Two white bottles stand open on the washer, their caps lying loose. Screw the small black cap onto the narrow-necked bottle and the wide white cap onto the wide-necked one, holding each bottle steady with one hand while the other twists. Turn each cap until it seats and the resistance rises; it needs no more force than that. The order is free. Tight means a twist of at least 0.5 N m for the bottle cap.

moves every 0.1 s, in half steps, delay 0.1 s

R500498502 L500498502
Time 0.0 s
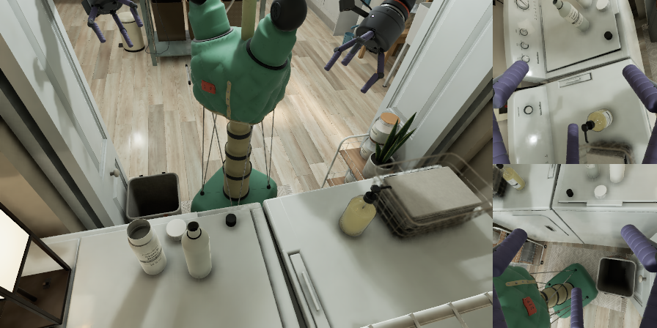C548 R426584433547565441430487430102e426498538 L558577388443566451456526586102e560491484

R509516483490490503500 L486518497506508498500
R521544449475472510500 L463552488516520497462
R533572420459458515500 L441584476526530496500
R538590400451454521500 L430602470531536492500
R541596392444458523500 L426610467529538488500
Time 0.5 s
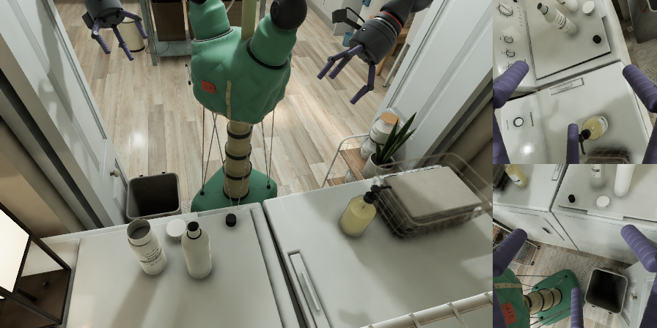C548 R429591425553560440442474423102e422501530 L552585385439571463466519592102e564493478

R541598394442462526500 L426608469527540484500
R541598398440468530500 L424608473523540481500
R538600400438474532500 L424608473519540477500
R539602398438480536500 L422608471514538475500
R538604398439486540500 L422608469510538473500
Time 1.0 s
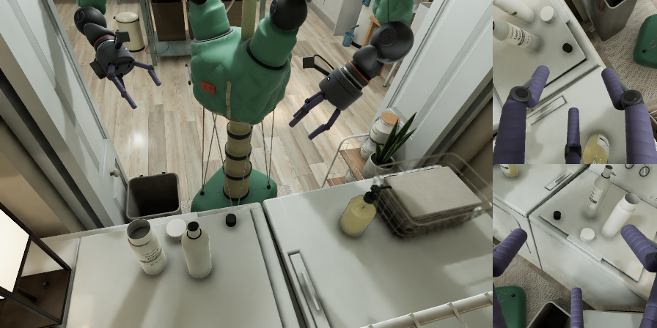C548 R437611404559546433469436429102e414518506 L538608378443582493494504600064e570502454

R536606400441492544500 L422608469506540470500
R536606402443496548500 L422608469502540468500
R536606404444500555500 L420608467498540468500
R536606406446502559500 L420608467494542468500
R534606410450506565500 L418610467492542467500
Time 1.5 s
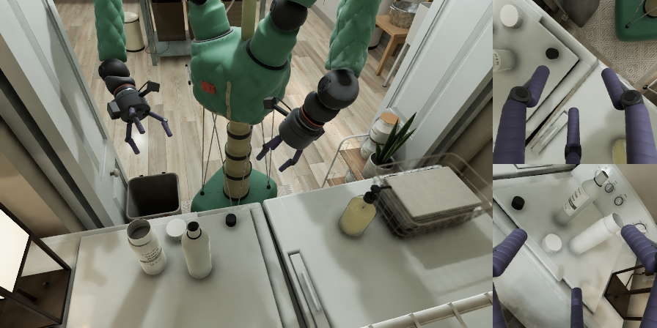C548 R445632383551534421498409459102e416541488 L522630371462592510522498598064e563514432

R534604412453510571500 L418610467488544467500
R532602414457514577500 L418608465484544467500
R529600418461516582500 L418606465480546469500
R522580437472514568500 L416606463476548470500
R514550465483510545500 L416606463474550470500
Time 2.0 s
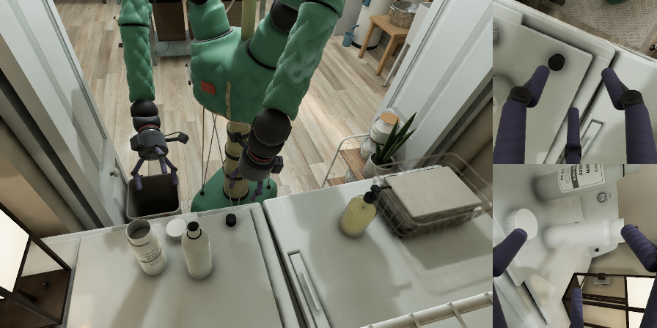C548 R451653365530528409542410486102e429566477 L507652364486599510550498587064e546529415

L430584472477540477500
L455550483485526485500
hold
hold
hold
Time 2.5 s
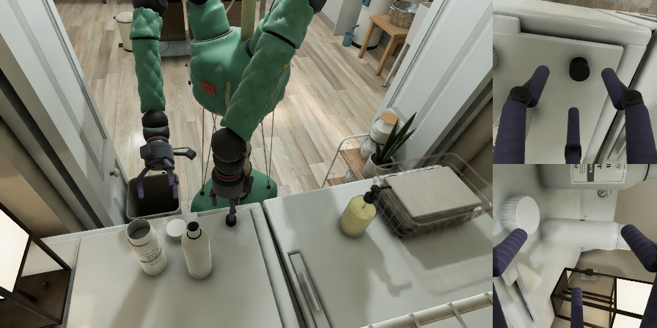C548 R452658361523528407554417489102e435574475 L496665359500600501567499574064e532542409

hold
hold
L498496504
R498496504
R498494506 L498494506
L498492508
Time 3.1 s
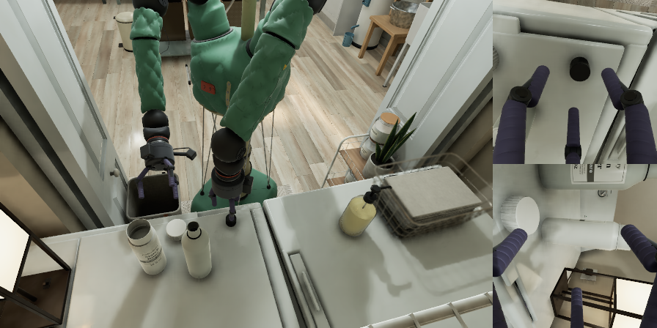C548 R452658361523528407554417489102e435574475 L496666359500600500567500574064e532542409

R498494506
hold
hold
hold
R519496481508512464500 L506496498498538500500
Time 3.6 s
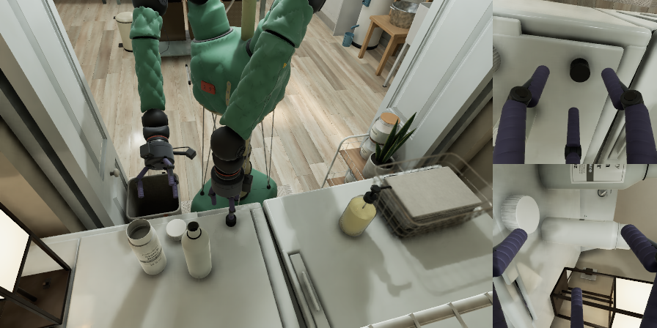C548 R452658362523528407554417489102e435574476 L496665359500600500567500574064e532541409

R541498460517522429500 L512498493498578500500
R558500444524530399500 L519498489498608500500
R566500438527532387500 L521500489500614500500
R566498438527534383500 L514498493500586500500
R564498442527534387500 L508498499500552500500
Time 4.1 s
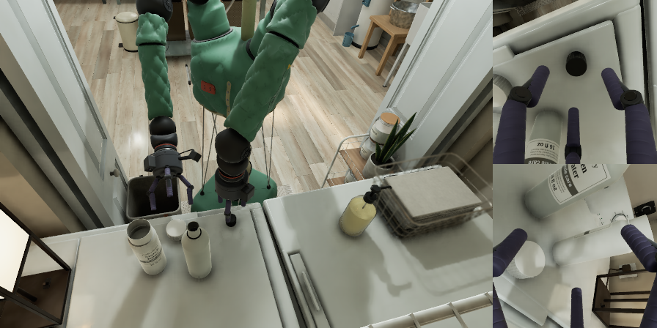C548 R460658353523528407503404472102e439575469 L499665357500600500596500529064e533541409

R545496461519526417500 L502496502
R525496480
hold
R502496500501502492500
hold
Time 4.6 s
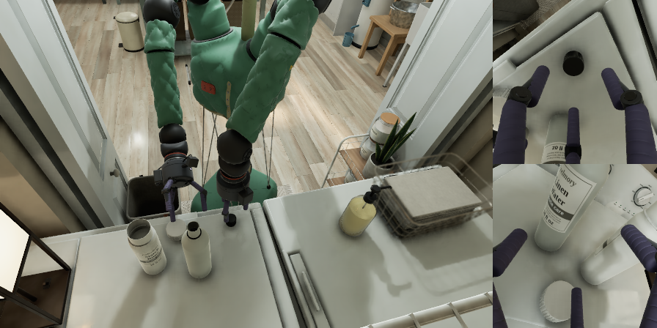C548 R468658346522527406458416465102e445577463 L499666357500600500599500513064e534541408

hold
R500496504
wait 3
R500496504
hold
hold
R505492512492486538500
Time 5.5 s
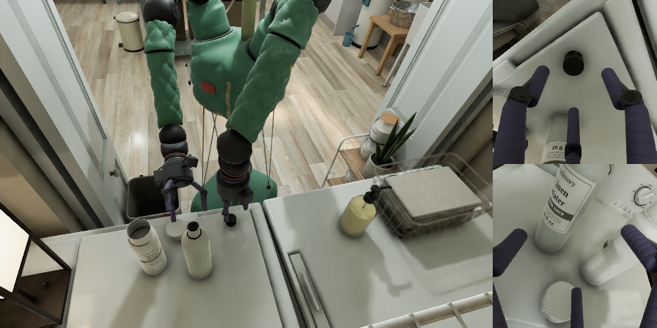C548 R468658346523527406457417465102e445578463 L499665357500600500599500513064e534541408

R511490521481472573500
R514486527473460603500 L498496502
R514486531469454612500
R516486531465452616500
R514486531465454610500
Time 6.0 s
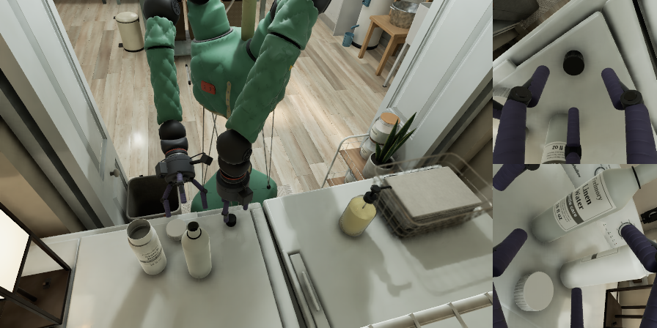C548 R470657350528528408513404475102e445576466 L499665357500600500599500513064e534541408

R511488523473466580500
hold
R503494508
hold
hold
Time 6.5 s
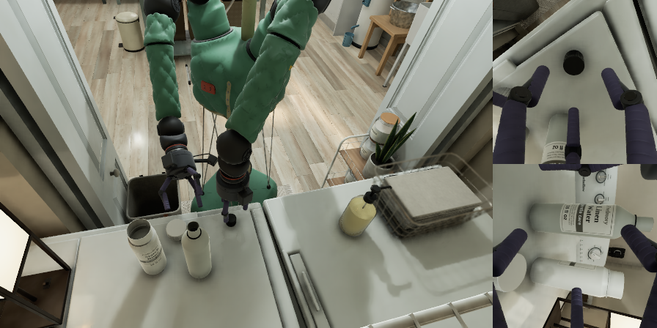C548 R472656353532528410555417494102e444576469 L499665357500600500599500513064e534542408

hold
R500496504500500500500 L500524504
L500550502500498498500
L500574504
L500578502
L498570504
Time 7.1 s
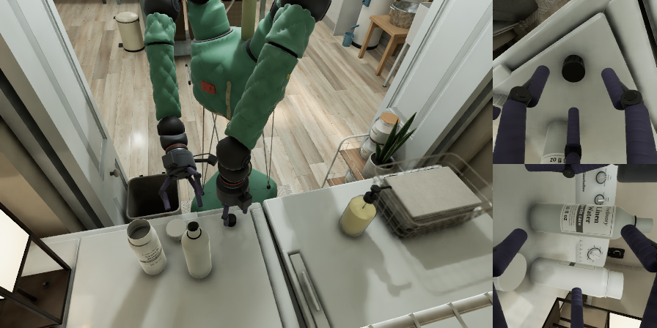C548 R472656353532528410555417494102e444576469 L499672357500600500599500514064e533546406

L498556502
L500536504
hold
hold
L500498504500500500460
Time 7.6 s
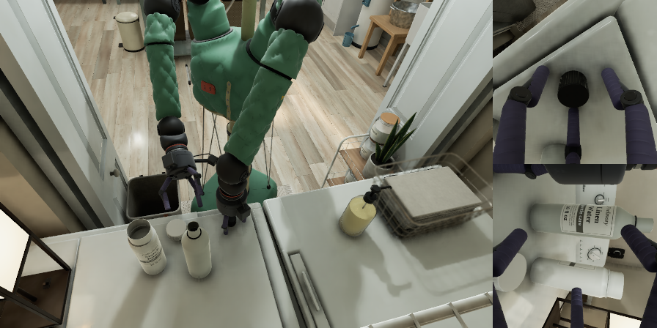C548 R472656353532528410555417494102e444575469 L499683357501600500599499514064e531555404

L500496502500500500460
L500496502500500500460
hold
hold
L498496504498500500460
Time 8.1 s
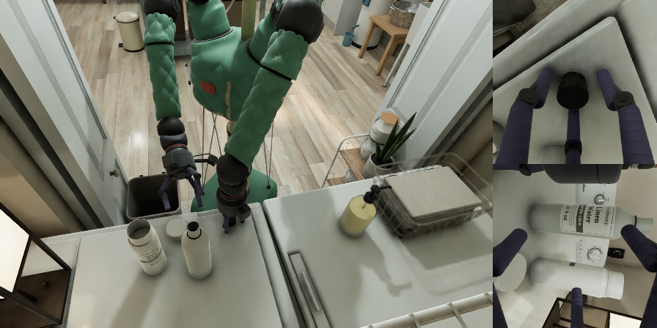C548 R472656353532528410555417494102e444576469 L499683357501600500599499514046e531555404

L498496504498500500463
hold
L500496504500500500500
hold
hold
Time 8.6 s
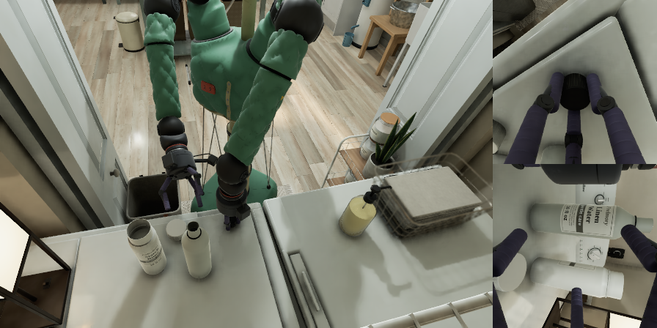C548 R472656353532528410555417494102e444576469 L499683357501600500599500514030e531555404

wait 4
L500496502
hold
hold
R510504473 L500476502
R520514443 L502452500500496500500
R527522420 L505424486500478498500
R529524418 L510406473500454494500
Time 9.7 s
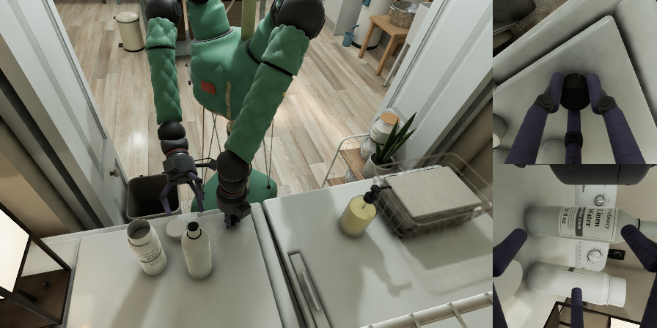C548 R473657347533528410555417494102e446578467 L499679356501600500599499515030e532553404

R522516441498500500500 L508392462501430492500
L503382460499414490500
L496374462499400492500
R500496500 L490370461497390492500
L482370463496382494500
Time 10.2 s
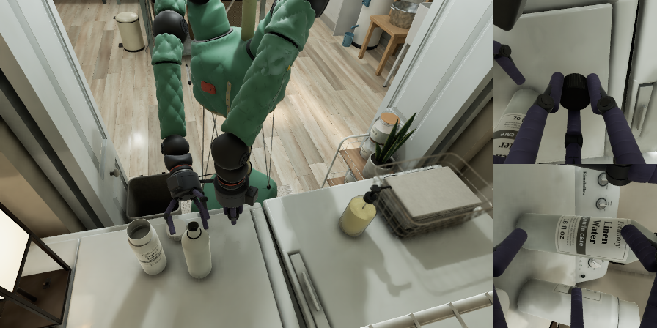C548 R477660338533527410555417495102e450587461 L500658349505600501578495562030e532543407

L476370462496376496500
L470372464494372500500
L466372466494370502500
L464370468494368504500
L462370470494368504500
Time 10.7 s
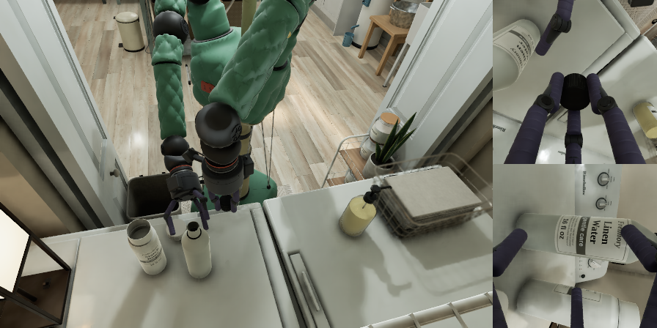C548 R477660338533527409555417495102e450587460 L495634341506600502504497600030e530536410

L460370471494366506500
L460380473494374508500
L471410482496408506500
L482448493498446504500
hold
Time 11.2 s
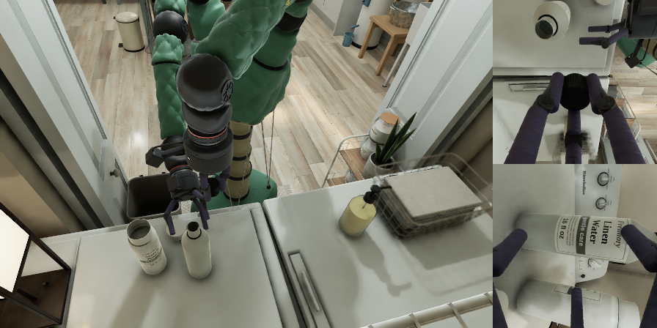C548 R477660338533527409555417495102e450587460 L488611335500600501431499573030e527532412

hold
hold
hold
R507504478 L500496502
R517512451 L500498502498500500500
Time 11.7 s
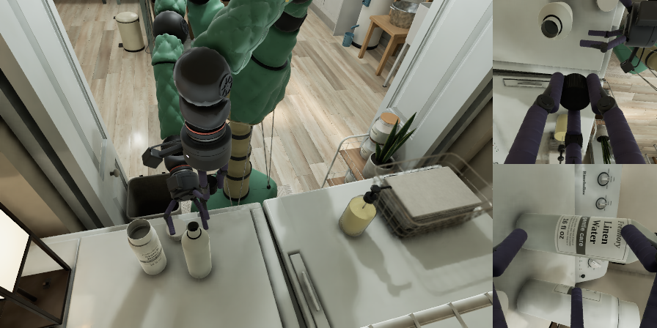C548 R477660337533527409555417495102e450587460 L487610335500600501427499568030e526532412

R527520428 L502502500
R531522418
R529520424 L502502502
R526516434500500500460 L500500502498500502500
R517510459500502500460 L498500504
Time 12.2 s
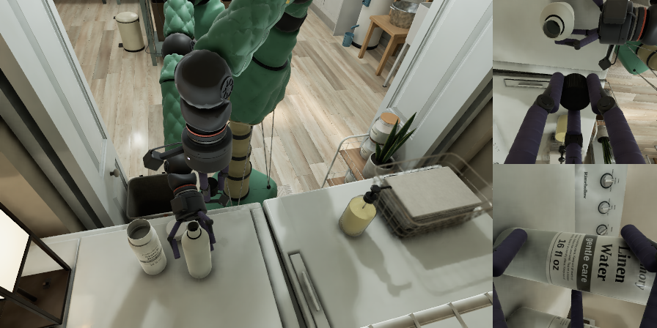C548 R482665323533527410555417495102e456599453 L488611334500600500427500568030e526532412

R509502481500502500460 L498502504
L500504504
L500504502
R500496506500500500460 L500504502498500500500
R500492506500500500460 L500504502
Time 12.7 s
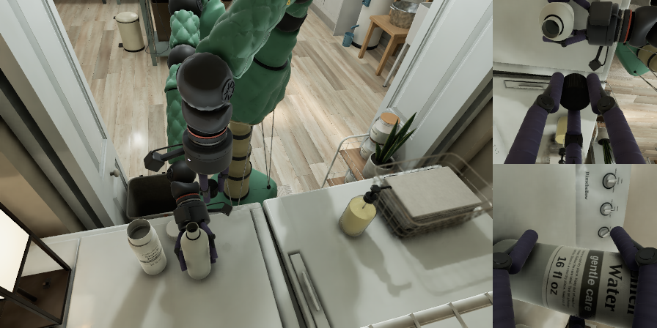C548 R483666318532528410555417494083e460607450 L488612334499600499427499568030e527532412

R503478512500498500490 L500506504
R511462523500496500490 L500506504
R525456546498490500490 L500508506
R538462567498486500500 L499510508
R543484577498484500500 L499512508
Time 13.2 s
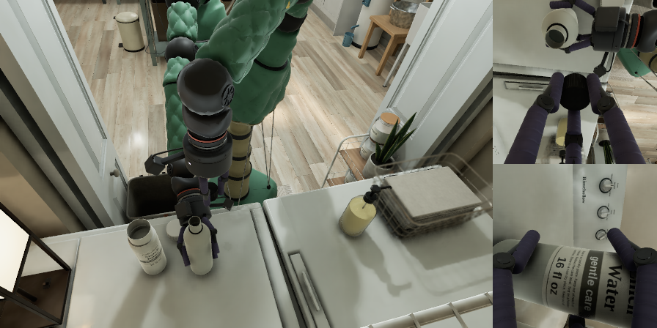C548 R486663321535528411555417495081e459601451 L488614333499600499427500568030e527533412

R540504569498486500500 L497514508500502500500
R527518548 L497518508502502500500
R514522529500494500500 L497520510
R505516514 L497516508502500498500
hold
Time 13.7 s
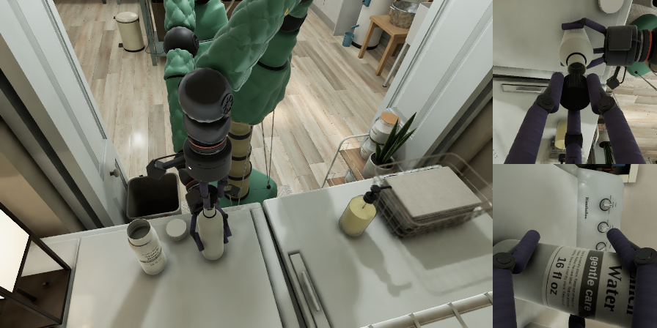C548 R492665331541528413555417500081e458595455 L487618334499600500427499569030e526534411

hold
hold
hold
hold
L498514506
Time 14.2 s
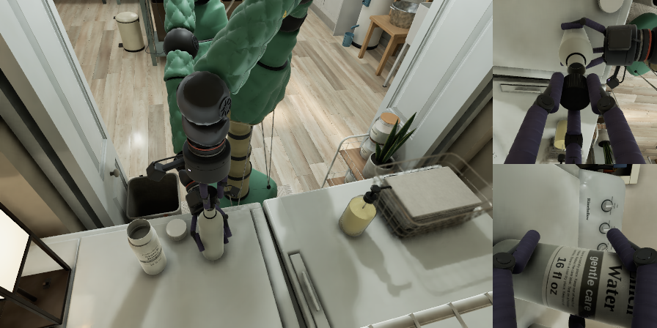C548 R492666332542528413555417500081e458596455 L487619335500600500427500568030e526535411

L496530508
L495540510
L496536508
L498528504
L500522504
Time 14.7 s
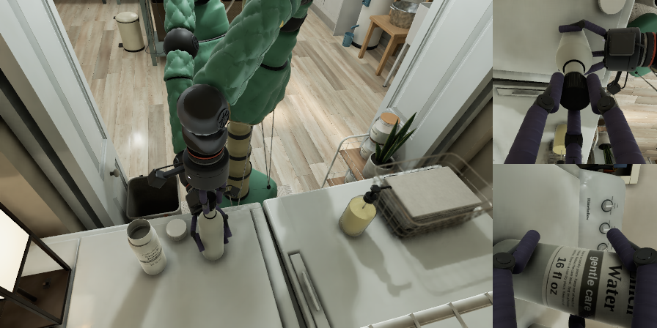C548 R492666332542528413555417500081e458596455 L487625335500600500427500569030e526537410

L500514504
hold
hold
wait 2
L500506504
L500514504
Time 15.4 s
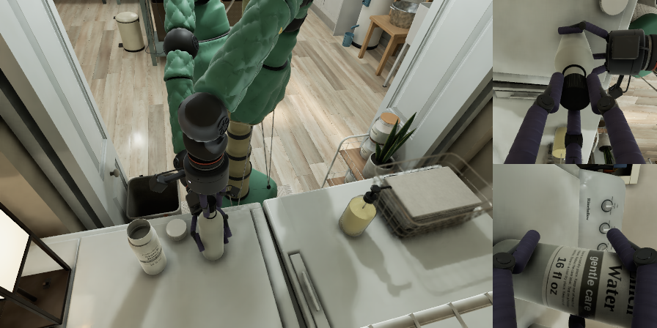C548 R492666332542528413555417500081e458596455 L487628335500600500427500568030e525538409

L500520504
L500520504500508500500
L500514504500546500500
L500506504500592500500
L498500506500628502500
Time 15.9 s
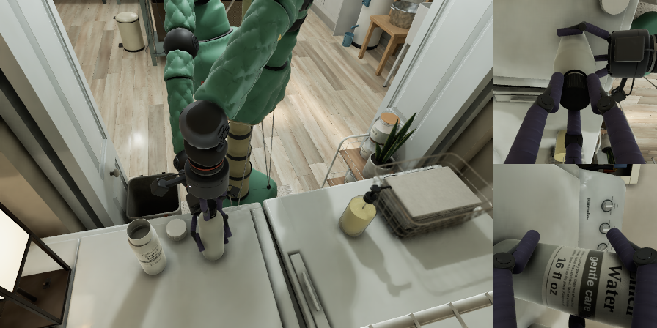C548 R492666332542528414555417500081e458596455 L487632335500600500431500573030e525540409

L498500506500644502500
L498500506500650502500
L498500506500652500500
L498500506500654500500
L498500506502654500500
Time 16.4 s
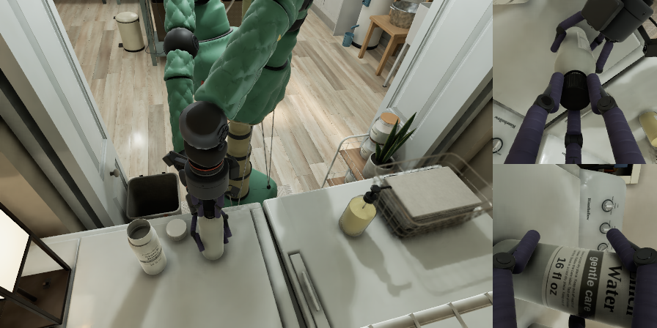C548 R492666332542528414555417499081e458596455 L487632335500600500517500599030e525540408

L500500506502656500500
L500500506502656502500
L500500506502654502500
L500500506502654500500
R500494504498500500500 L498500506502654500500
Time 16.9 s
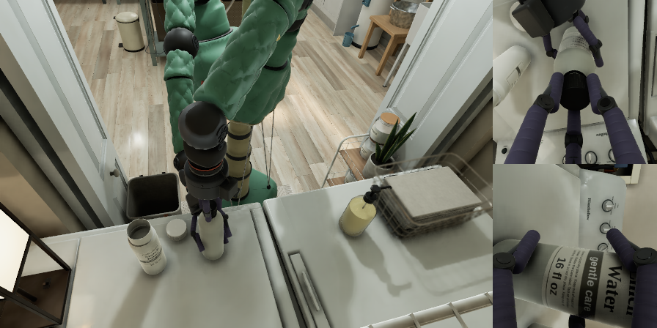C548 R492666332541528414556417499081e458596455 L487632335500600500594500534030e525539408

L498498506502654500500
L500498506502654500500
L500498506502654500500
L500498506502654500500
L500498506500654500500
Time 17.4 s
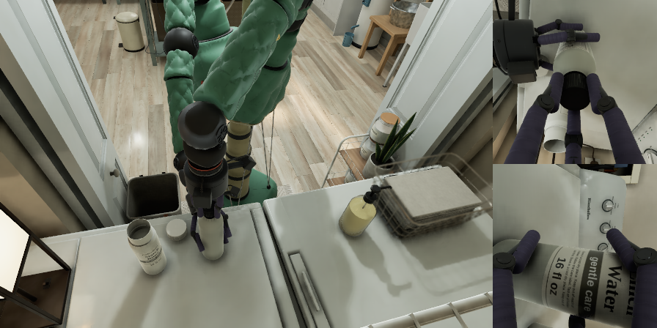C548 R492666332541528414555417499081e458596455 L486632335500600499577499436030e525539408

L500498506500654500500
L500498506500656500500
L500498504502656500500
L500498504502650500500
L500498504500630500500
